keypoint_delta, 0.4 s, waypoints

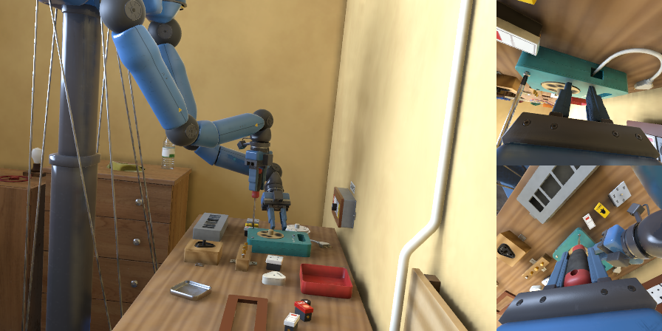R 55 300 1693, 1 100 -1, 57 0 82, 33. L 141 429 1693, 13 70 -70, 98 -1 18, 29. Base. Camera 489, 1 14 99, 100 -9 0

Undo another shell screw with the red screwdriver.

R501504501511499532485499464 L500501500500501500499501500 B500500500
